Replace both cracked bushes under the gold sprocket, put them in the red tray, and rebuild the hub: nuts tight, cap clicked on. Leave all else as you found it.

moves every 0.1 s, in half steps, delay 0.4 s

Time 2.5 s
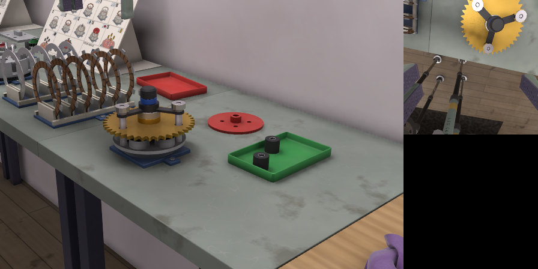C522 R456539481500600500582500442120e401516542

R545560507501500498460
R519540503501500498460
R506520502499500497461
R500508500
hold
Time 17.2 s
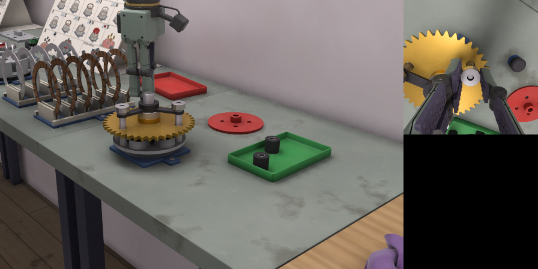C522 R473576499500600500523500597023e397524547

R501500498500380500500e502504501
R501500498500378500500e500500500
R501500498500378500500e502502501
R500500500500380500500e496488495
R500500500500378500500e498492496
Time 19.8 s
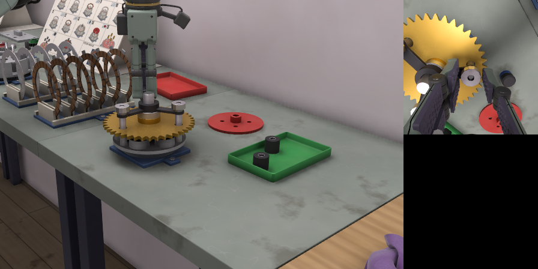C522 R473576499500600500505500600031e400533549

R500500500500624500500e502506501
R500500500500622500500e498496499
R500500500500620500500e502504501
R500500500500624500500e501496498
R500500500500624500500e504506500
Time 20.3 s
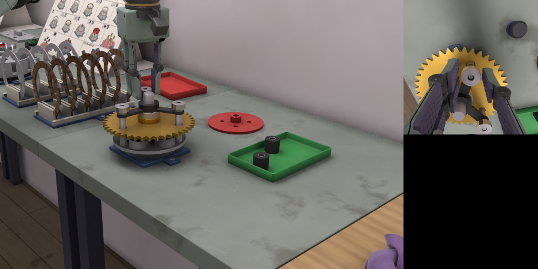C522 R473576499500600500592500538031e400533549

R500500500500622500500e498496499
R500500500500614500482
R500500500502570501500
R500500500500514500500
R500500500500450500500e492474495
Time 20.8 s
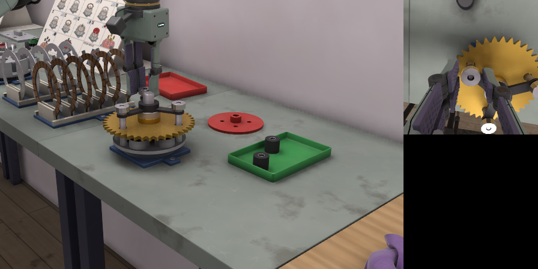C522 R473576499500600500575500434031e400534549

R500500500500404500500
R500500500500382500500
R500500500500376500500
R500500500500378500500e493478493
R500500500500378500500e497494498
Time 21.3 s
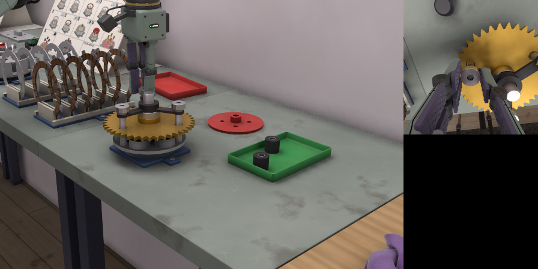C522 R473576499500600500562500422024e400533549

R500500500500378500500e500500500
R500500500500376500500e502504501
R500500500500380500500e500500500
R500500500500380500500e497498501
R500500500500376500500e497492498
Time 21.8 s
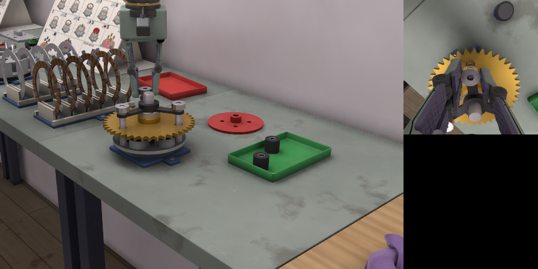C522 R473576499500600500598500522023e397525547

R500500500500378500500e499502502
R500500500500376500500e497498501
R500500500500378500500e499502502
R500500500501378498500e500502500
R500500500500378500500e500500500
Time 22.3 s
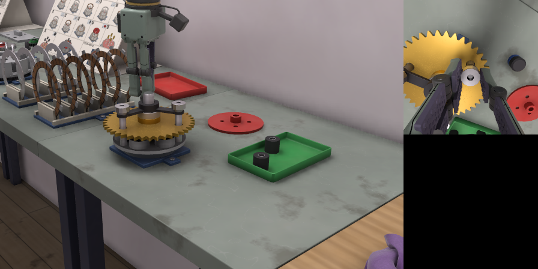C522 R473576499500600500524500597023e397524547

R500500500500378500500e502502501
R500500500500376500500e498496499
R500500500500378500500e502504501
R501500498500378500500e498490496
R501500498500378500500e498490496
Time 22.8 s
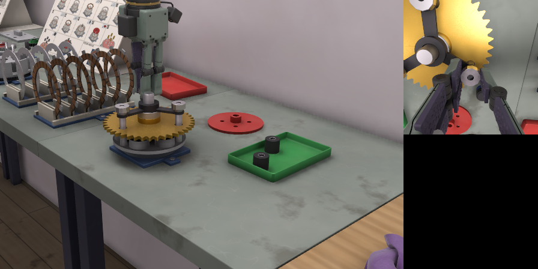C522 R473576499500600500423500564023e397524547

R500500500500386500510e498490496
R500500500500428500507
hold
R500500500500496500500
R502500501500500500500
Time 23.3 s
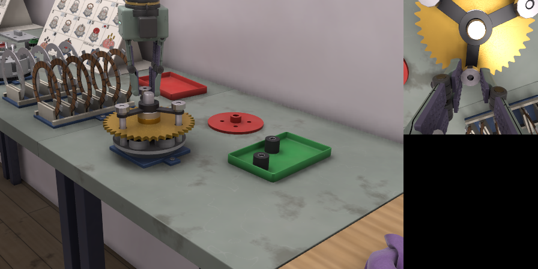C522 R473576499500600500408500460023e396523547

hold
R500500500
hold
hold
R500500500500550500500
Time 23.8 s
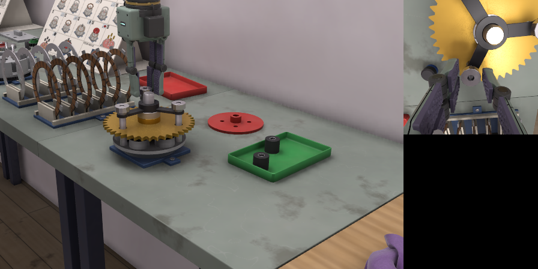C522 R473575499500600500419500441031e396522546

R500500500500600500500e515544514
R500502500500618500500
R500502500500620500500
R498500499500622500500e515534507
R500500500500622500500e508516503
R500500500500624500500e499492497
R500500500501622498500
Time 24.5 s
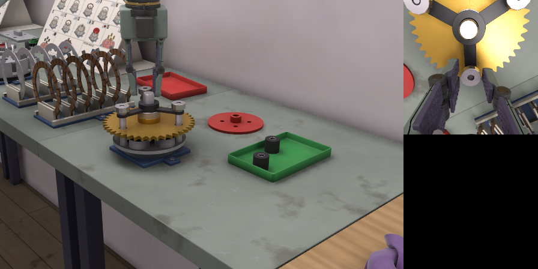C522 R473576499500600500400500494031e398529548

R500500500501622498500e501498498
R500500500500622500500e503500499
R500500500502622501500e498494499
R500500500500620500500e503504499
R500500500500622500500e498496499
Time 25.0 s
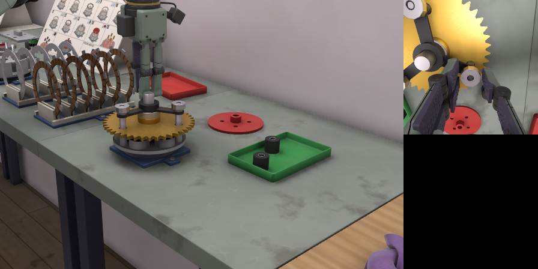C522 R473576499500600500451500587031e400533549

R500500500500622500500e502504501
R500500500500620500500e500498500
R500500500500622500500e502504501
R500500500500624500500e497492498
R500500500500624500500e503504499
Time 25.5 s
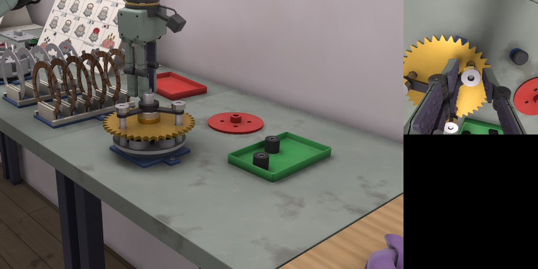C522 R473576499500600500558500582031e400533549

R500500500500622500500e498496499
R500500500500616500482
R500500500500572500500
R500500500500514500500
R500500500500450500500
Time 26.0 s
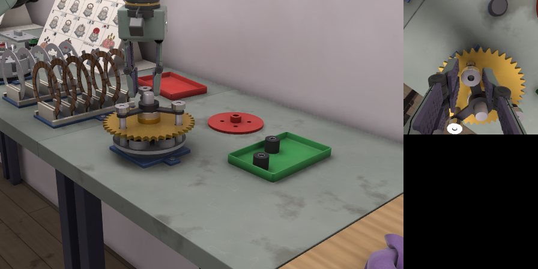C522 R473576499500600500600500495031e400533549

R500500500500404500500e485456490
R500500500500384500500
R500500500500378500500
R500500500500380500500e493480493
R500500500500378500500e499494497
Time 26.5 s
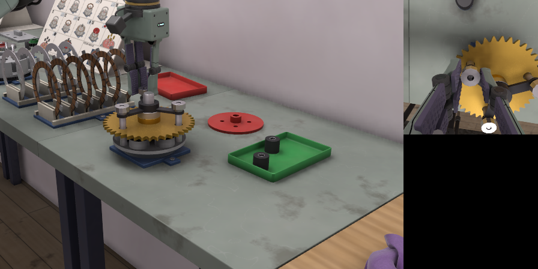C522 R473576499500600500586500449024e400533549

R500500500499378502500e502502501
R500500500500378500500e502504501
R500500500500380500500e498498499
R498500499498380499500e502504501
R498500499500378500500e499500502
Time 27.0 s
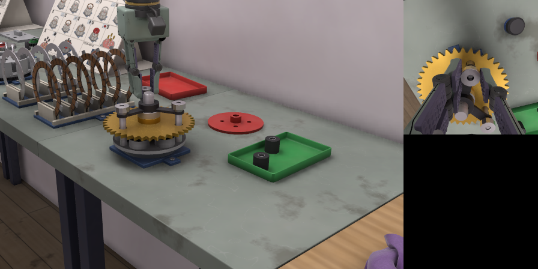C522 R473576499500600500585499552023e397524547

R500500500500378500500e502502501
R500500500498380499500e500502500
R500500500498376499500e501500498
R500500500500378500500e502504501
R500500500498380499500e498498499
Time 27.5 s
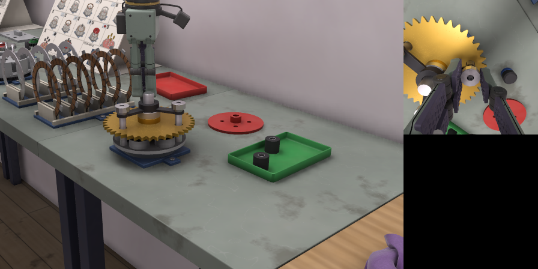C522 R473576499500600500501500600023e397524547

R501500498498380499500e499504502
R501500498500378500500e497492498
R500496500500380500500e497492498
R500492500500388500500e496488495
R500480500500428500500e494484494
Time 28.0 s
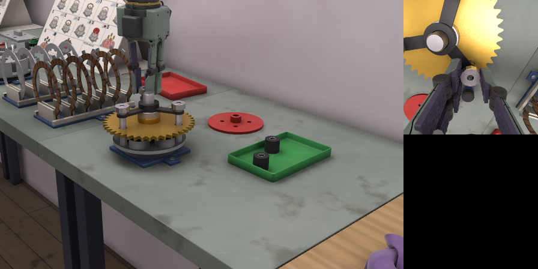C522 R473575499500600500406500535023e397524547

R500470500500474500500e497482493
R500476500
R500490500500500500500
hold
hold
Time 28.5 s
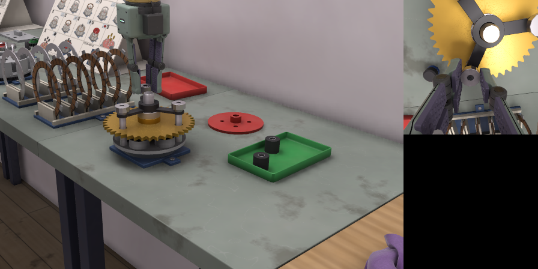C522 R473574499500600500417500445023e396522546

R506490516500536500500
R514484537500574500500
R522498559500598500500
R530518576500612500500e515566521
R532534584500616500500e513572520
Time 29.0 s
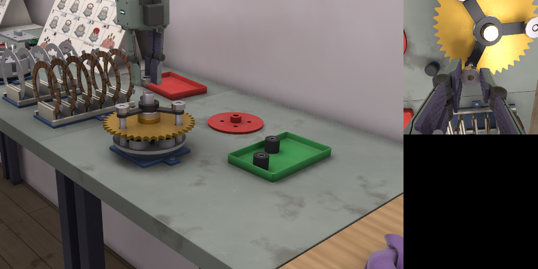C522 R473570499500600500419500441023e396520545

R532544584503616499500e511568516
R531552581504618498500
R531558574501616498500e504544509
R526564567501616498500e497520505
R522566559501614498500e495516504
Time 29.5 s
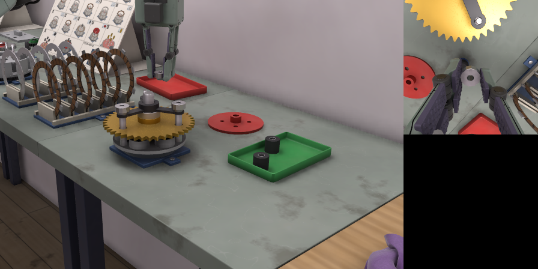C522 R480573517499600499406500534023e399534550

R515566543501606498500e493508503
R510560525501588498500e495512504
R504546512501554498500
R501534503501522498500
R500518500
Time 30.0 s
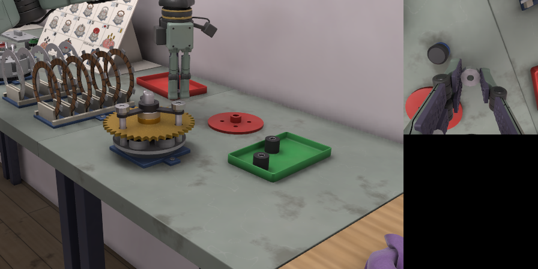C522 R487589535500600499482501598023e400544552

R500506500500500500515
hold
hold
hold
hold
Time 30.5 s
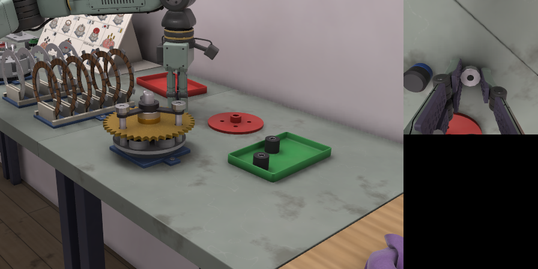C522 R487599537500600500515500599023e399548553

hold
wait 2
R500476500
R499454497500506500500
R501440487500532500500
R502442475500564500500
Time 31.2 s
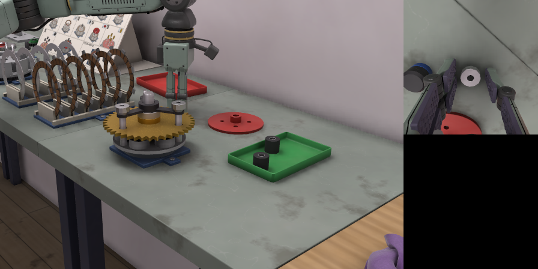C522 R487599537500600500515500599038e399548553

R501444461500592500500e510454488
R501448446500610500500
R503454440500614500500
R502462437500614500500e519472486
R501466435502616501500e520470484
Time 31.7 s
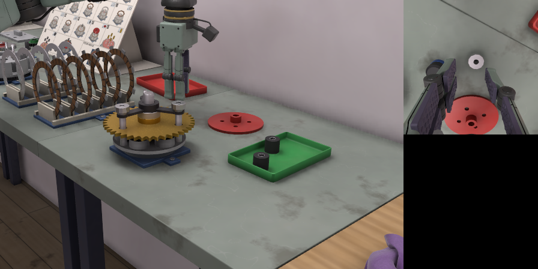C522 R488586534500600500546500589038e400543552

R502466430500616500500e529486485
R505470429499616502500e531488484
R504474431499616502500e529478481
R502474430500614500500e531486482
R503476428500616500500e537502483
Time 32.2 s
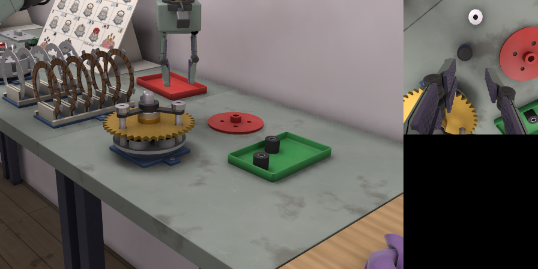C522 R488576519500600501599499515038e404534548

R503480428500618500500e536486478
R504482431499614502500e534486477
R502484433500614500500e540502478
R504490438500614500500e542518482
R502498452500600500500
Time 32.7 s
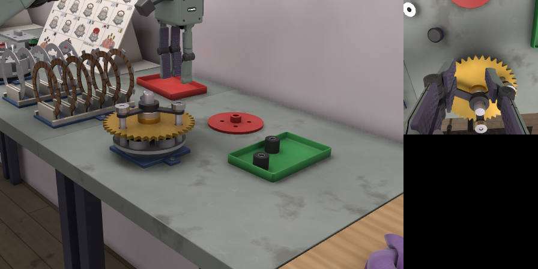C522 R489568498500600500552500414038e413531543

R501506461499582502500
R501516477499550502500
R501520491
R499514502
R499504502
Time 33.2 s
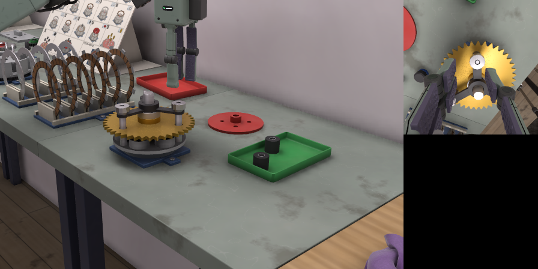C522 R489565483500600500464501407038e423532538

hold
hold
R502512501
R502524501
R500536500
R500540500500500500474
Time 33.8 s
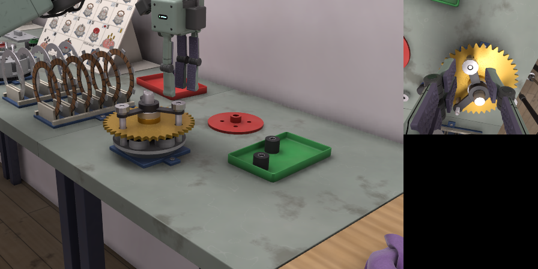C522 R489568480500600500445500417038e425535538

R500526500
hold
R500500500
R500500500
hold
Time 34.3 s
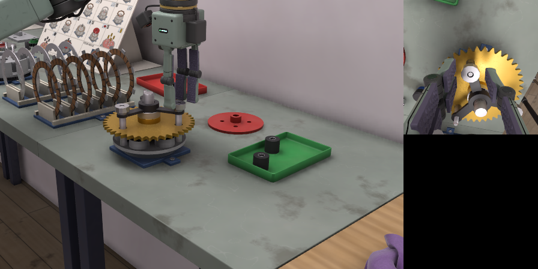C522 R490575480500600500445500417038e425539539

hold
hold
R500500500500492500500
R500500500500450500500
R500500500500406500500
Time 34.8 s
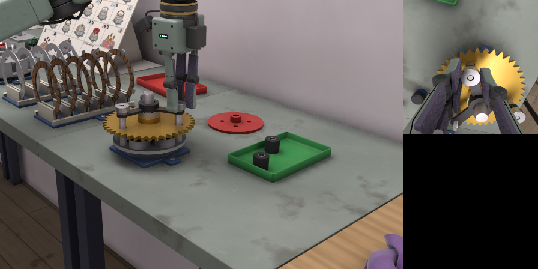C522 R490576480500600500445500417024e425539539

R500500500500382500500
R500500500500380500500
R500500500500378500500
R500500500500376500500
R500500500500376500500
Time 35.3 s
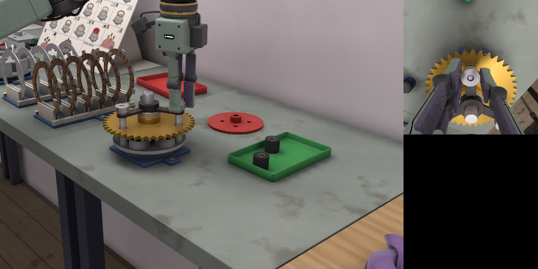C522 R490576480500600500477500403023e424537539

R500500500500376500500
R500500500500378500500e495486497
R500500500500378500500e500500500
R500500500500376500500e503504499
R500500500500380500500e501498498
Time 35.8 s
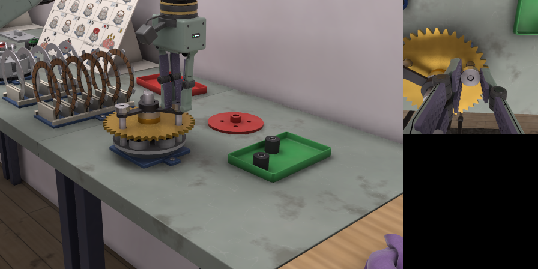C522 R490576480500600500578500437023e421527538

R501500498500378500500e503502499
R501500498500376500500e501498498
R501500498500376500500e503502499
R501500498500378500500e500498500
R501500498500376500500e502502501
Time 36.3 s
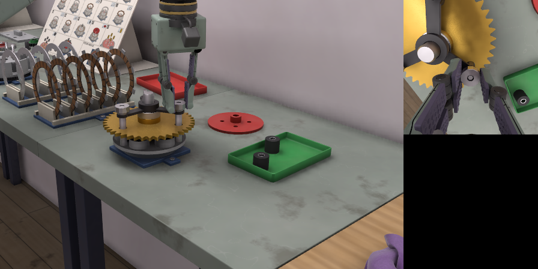C522 R490576481500600500591500542023e420525537

R501500498500376500500e497498501
R501500498500380500500e500502500
R501500498500376500500e500500500
R503500499500378500500e502502501
R503500499500378500500e500498500
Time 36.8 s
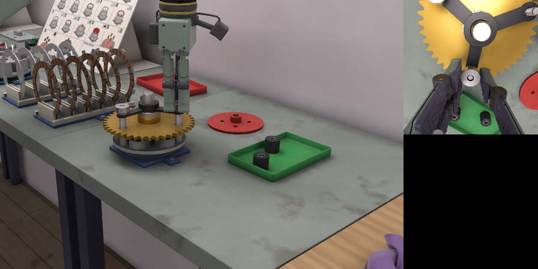C522 R489576481500600500512500599023e420525537

R502500501500376500500e500502500
R502500501500378500500e495490497
R502500501500378500500e496486495
R502500501500384500510e498494499
R502500501500428500507
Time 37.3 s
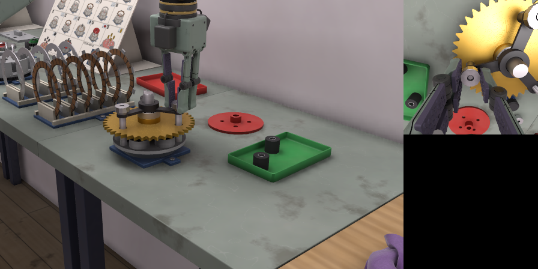C522 R489576480500600500411500545023e420525537

R500500500500472500500
hold
hold
hold
R500500500500550500500
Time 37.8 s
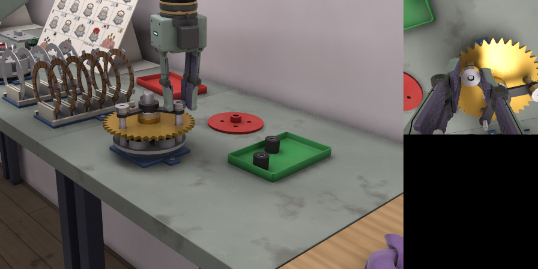C522 R490576480500600500411500454026e419523537

R500500500500600500500e513538509
R502502501500620500500
R502502501500620500500
R500500500500622500500
R498500499500622500500e508518503
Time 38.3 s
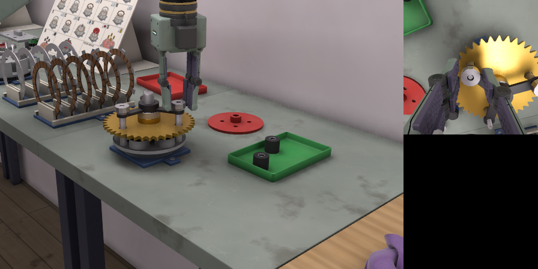C522 R489576480500600500404500472031e420524537

R500500500501622498500e502506501
R500500500501622498500e502506501
R500500500500622500500e498496499
R500500500500622500500
R500500500500622500500e500498500
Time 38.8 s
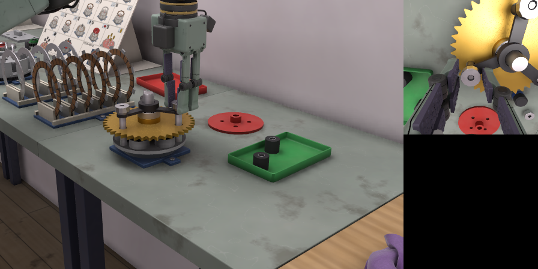C522 R490576481500600500432500574031e423533539

R500500500500624500500e503502499
R499500502502622501500e500498500
R500500500500620500500e498496499
R500500500500622500500
R500500500500624500500e498496499
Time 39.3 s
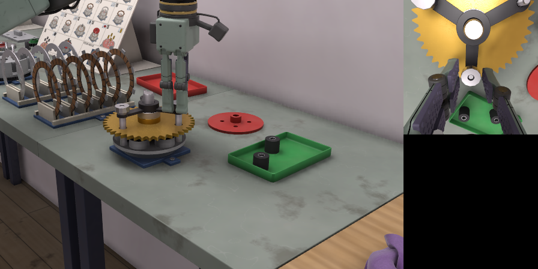C522 R490576480500600500537500593031e423534539

R500500500500622500500
R500500500500622500500e500498500
R500502500500620500500e500498500
R500500500500622500500e500500500
R500500500500622500500e498496499
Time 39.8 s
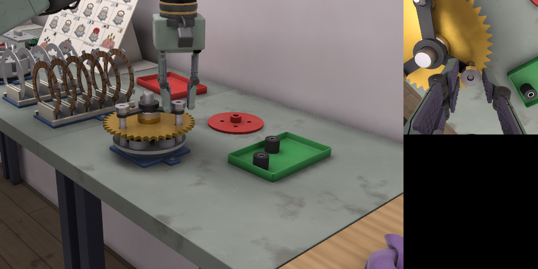C522 R490576481500600500600500507031e423534539

R500500500500614500482
R500500500500568500500
R500500500500514500500
R502500501500450500500
R502500501500404500500
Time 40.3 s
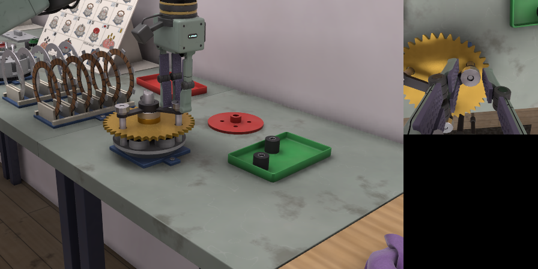C522 R490576480500600500559500419031e423534539

R502500501500384500500
R500500500500376500500
R500500500500378500500
R500500500500376500500e493478496
R499500502500376500500e495486497
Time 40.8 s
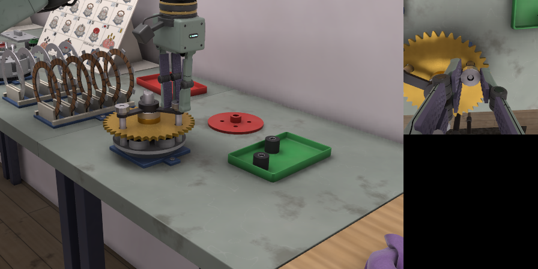C522 R490576480500600500571500429024e422532538

R499500502500380500500e500500500
R500500500500376500500e499496497
R500500500500378500500e503504499
R500500500500378500500e501498498
R500500500500376500500e502504501
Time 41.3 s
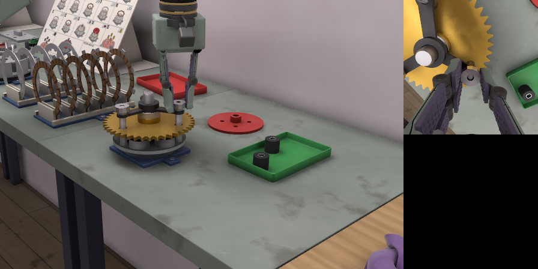C522 R490576480500600500595500533023e420525537

R500500500500376500500e498496499
R500500500500378500500e502504501
R500500500500378500500e497496501
R500500500500378500500e502504501
R500500500500376500500e498496499
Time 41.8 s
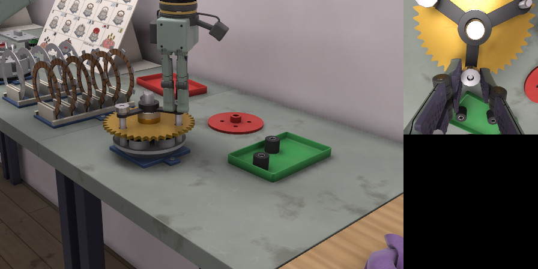C522 R490576481500600500523500597023e420525537

R500500500500380500500e502504501
R500500500500378500500e498496499
R500500500500380500500e500498500
R500500500500376500500e498496499
R500500500500384500510
